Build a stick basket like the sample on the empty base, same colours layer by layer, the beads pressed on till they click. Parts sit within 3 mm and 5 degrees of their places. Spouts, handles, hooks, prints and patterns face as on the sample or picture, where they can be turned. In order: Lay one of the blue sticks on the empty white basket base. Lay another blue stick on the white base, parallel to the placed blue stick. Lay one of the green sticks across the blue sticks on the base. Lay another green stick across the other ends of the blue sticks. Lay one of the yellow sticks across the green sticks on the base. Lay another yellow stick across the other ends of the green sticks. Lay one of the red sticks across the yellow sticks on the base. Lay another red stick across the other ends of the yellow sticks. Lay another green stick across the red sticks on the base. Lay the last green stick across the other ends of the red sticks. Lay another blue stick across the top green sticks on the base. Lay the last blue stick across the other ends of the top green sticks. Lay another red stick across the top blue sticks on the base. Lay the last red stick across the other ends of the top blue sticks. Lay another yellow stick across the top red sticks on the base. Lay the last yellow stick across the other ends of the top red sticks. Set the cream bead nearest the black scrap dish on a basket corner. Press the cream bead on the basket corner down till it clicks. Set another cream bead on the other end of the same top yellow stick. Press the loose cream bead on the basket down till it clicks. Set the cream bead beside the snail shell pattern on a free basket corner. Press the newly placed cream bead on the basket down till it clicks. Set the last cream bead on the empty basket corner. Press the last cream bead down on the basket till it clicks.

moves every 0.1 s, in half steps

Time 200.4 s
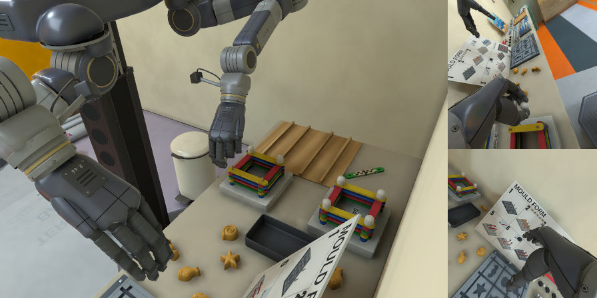C536 R462585320500600500590500457096t515488623i521606624m504606625r487607622l472604602e382581354 L493619409500600500532501595012t515466624i524439625m506438625r490459564l479461558e543543496

L529520538t500499500
L513518519
L503508508
L500502504
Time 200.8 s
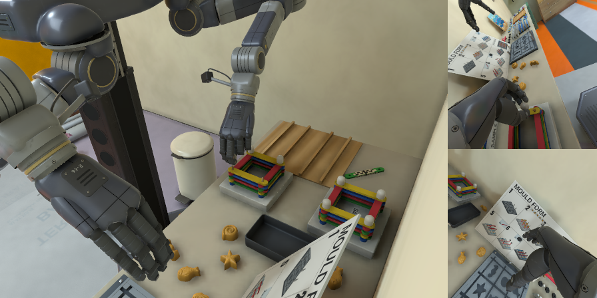C536 R462585320500600500590500457096t515488623i521606624m504606625r487607622l472604602e382581354 L498622414499600500532500595013t515467625i524440625m506438625r490459564l479461558e544545502

hold
hold
L495508508
L493516511
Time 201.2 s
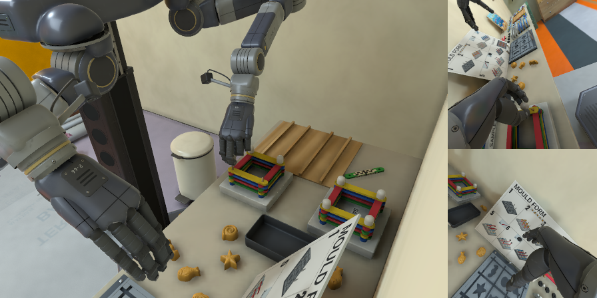C536 R462585320500600500590500457096t515488623i521606624m504606625r487607622l472604602e382581354 L497624415500600500532500595013t515467625i524440625m506438625r490459564l479461558e544545502

L493518511
L495518512
L498514506
L500508500
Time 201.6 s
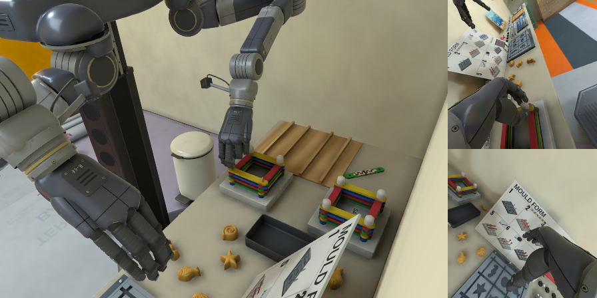C536 R462585320500600500590500457096t515488623i521606624m504606625r487607622l472604602e382581354 L496627416499600500532500595013t515467625i524440625m506438625r490459564l479461558e544548503

L500508500e500498494
L500508502
L500510502
L500510502
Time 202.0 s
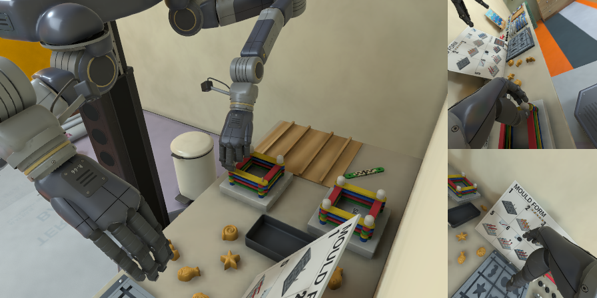C536 R462585320500600500590500457096t515488623i521606624m504606625r487607622l472604602e382581354 L497629416500600500532500595013t515467625i524440625m506438625r490459564l479461558e544548502

hold
hold
L498500504t500498499
hold
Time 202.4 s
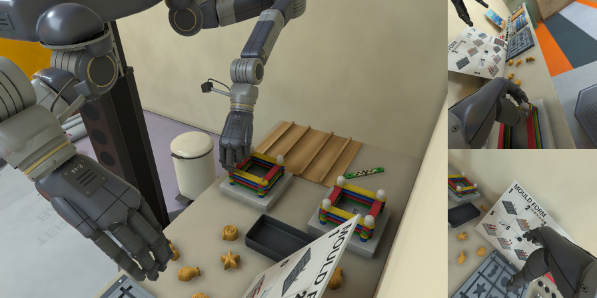C536 R462585320500600500590500457096t515488623i521606624m504606625r487607622l472604602e382581354 L497630416499600500532500595012t515466624i524439625m506438625r490459564l479461558e545549502

hold
Lt500499500
hold
Lt500501500i500499500m500499500
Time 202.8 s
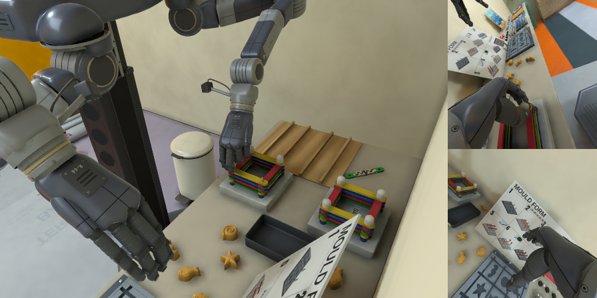C536 R462585320500600500590500457096t515488623i521606624m504606625r487607622l472604602e382581354 L497630416499600500532500595013t515467625i524439625m506438625r490459564l479461558e545549502

Lt500502500i500497500m500498500
Lt500504500i500496500m500496500
Lt500506500i500496500m500496500
Li500497500m500498500r500500501l500500501
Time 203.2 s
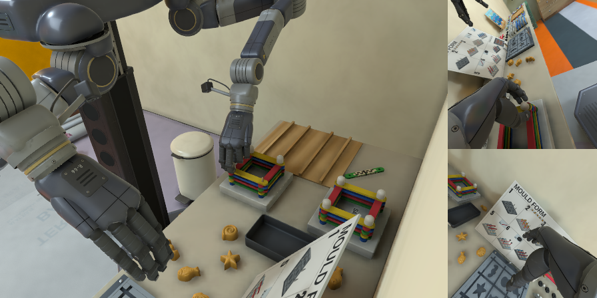C536 R462585320500600500590500457096t515488623i521606624m504606625r487607622l472604602e382581354 L497630416499600500532500595022t514471624i524435625m506434625r490459564l479461558e545549502

hold
L500496502r500500501
L500482502
L498470500r500501501
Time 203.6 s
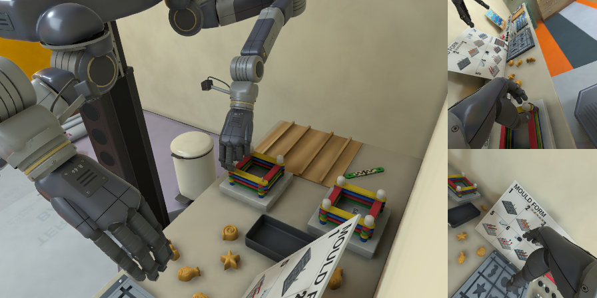C536 R462585320500600500590500457096t515488623i521606624m504606625r487607622l472604602e382581354 L497627416500600500532500595024t514473624i524434625m506434625r490459565l479461559e544548502

L495468490
L494476479500500498500
L494494475
L492510479
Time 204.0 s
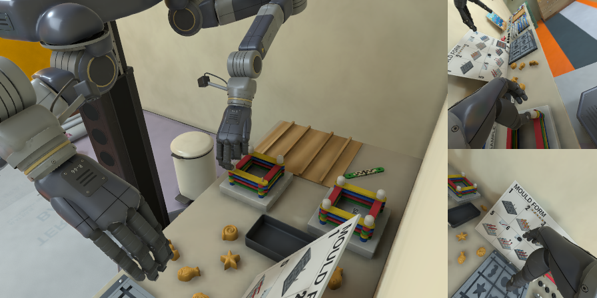C536 R462585320500600500590500457096t515488623i521606624m504606625r487607622l472604602e382581354 L496624411500600500532500595024t514473624i524434625m506434625r490460566l479461559e544546499

L495516490e499508482
L498516498e499506488
L500516502
L502522504t501499500
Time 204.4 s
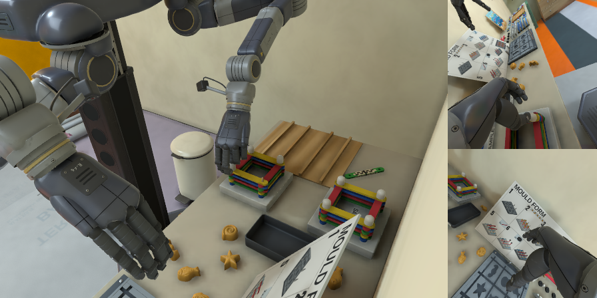C536 R462585320500600500590500457096t515488623i521606624m504606625r487607622l472604602e382581354 L495626410501600500532500595025t514474624i524434625m506434625r490460566l479461559e544547496

L504528504
L504530504t502498500
L504530504
L504530504t503497501
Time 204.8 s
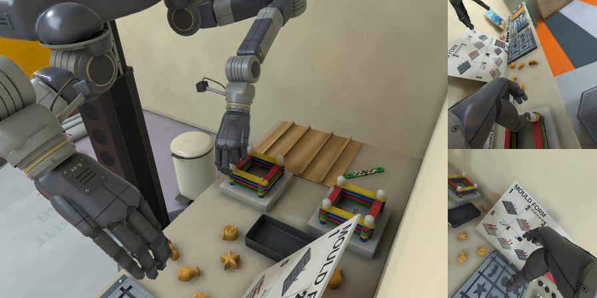C536 R462585320500600500590500457096t515488623i521606624m504606625r487607622l472604602e382581354 L495626410501600501532499595025t513475624i524434625m506434625r490460566l479461559e544547495

hold
Lt503496501
L504528504t504496501
L504510504t504495501
L503494508
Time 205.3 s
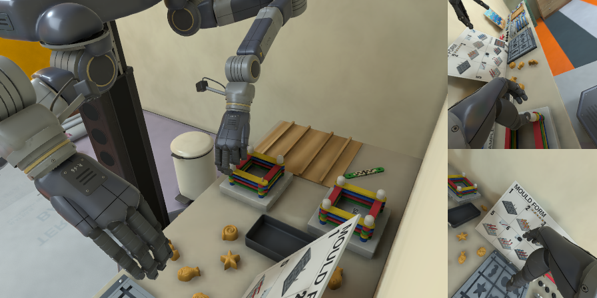C536 R462585320500600500590500457096t515488623i521606624m504606625r487607622l472604602e382581354 L495626410501600502532498595024t514473625i524434625m506434625r490460566l479461559e544547495

L506492523t504497500e503494534
L509500539t501499500e503494542
L505520533t498502500e504510528
L501532514e504522506
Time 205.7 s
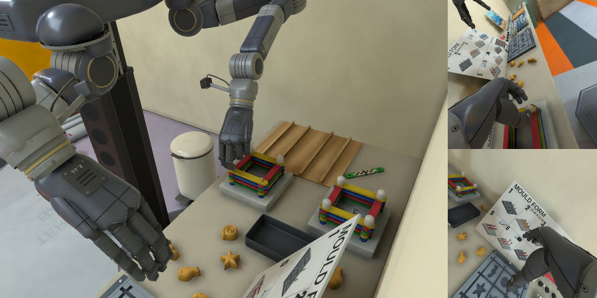C536 R462585320500600500590500457096t515488623i521606624m504606625r487607622l472604602e382581354 L497627415501600500532500595021t517470625i524434625m506434625r490460566l479461559e544547501

L500524504
hold
hold
hold
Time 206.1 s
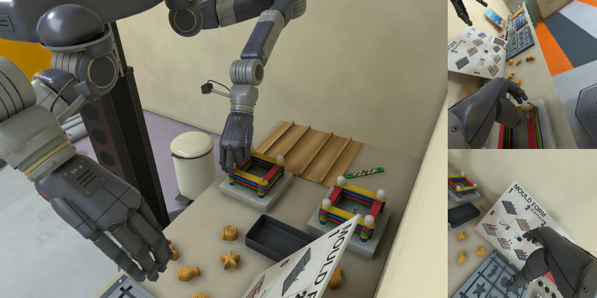C536 R462585320500600500590500457096t515488623i521606624m504606625r487607622l472604602e382581354 L497630415500600500532500595023t515472625i524434625m506434625r490460566l479461559e544549501

Lt500494499i500504500m500504500
L500500502t500493499m500505500
Li500505500m500505500
Lt500496500i500505500m500505500
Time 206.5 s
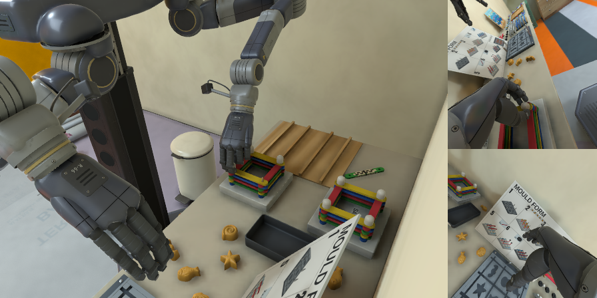C536 R462585320500600500590500457096t515488623i521606624m504606625r487607622l472604602e382581354 L497630416500600500532500595014t515467624i524438625m506438625r490460566l479461559e544549501

Lt500501500i500505500m500505500
Li500501500m500503500
Lt500498499m500500499r500500499
L500498504l500500499
L500494504
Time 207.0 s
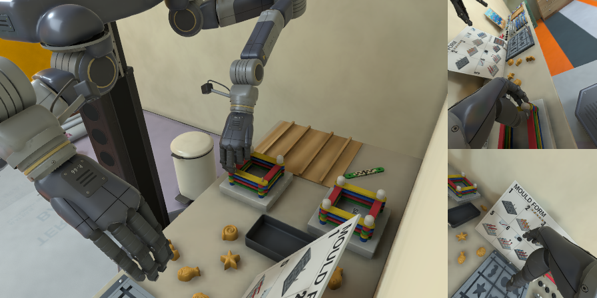C536 R462585320500600500590500457096t515488623i521606624m504606625r487607622l472604602e382581354 L497630415500600500532500595013t515468624i524440626m506440625r490460566l479461559e544549501

L498492502r500499499
L498492502
L498494502
hold
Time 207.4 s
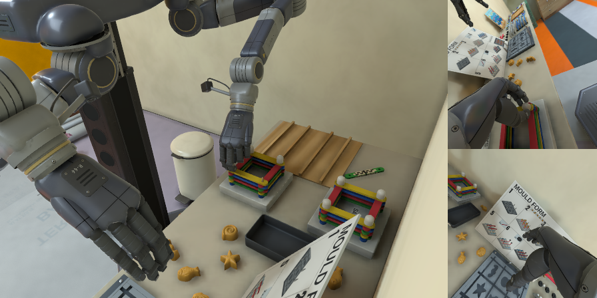C536 R462585320500600500590500457096t515488623i521606624m504606625r487607622l472604602e382581354 L497629416500600500532500595012t515467624i524439626m506440625r490459565l478461558e544548501

Lt500499500
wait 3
Lt500501500i500499500m500499500
Lt500502500i500497500m500497500
Lt500504500i500496500m500496500
Lt500506500i500493500m500494500
Lt500513500i500487500m500487500r500500501l500500501
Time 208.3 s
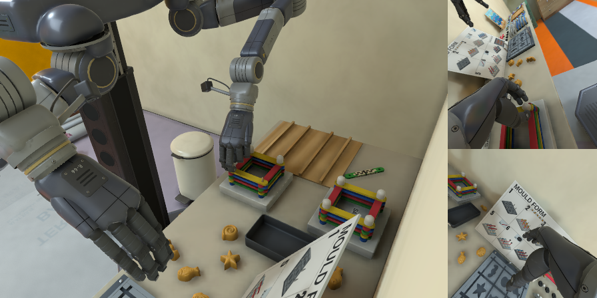C536 R462585320500600500590500457096t515488623i521606624m504606625r487607622l472604602e382581354 L497629415500600500532500595020t515471624i524435626m506436625r490459565l478461558e544548501

Lt500516500i500484500m500484500
hold
hold
Ll501500500
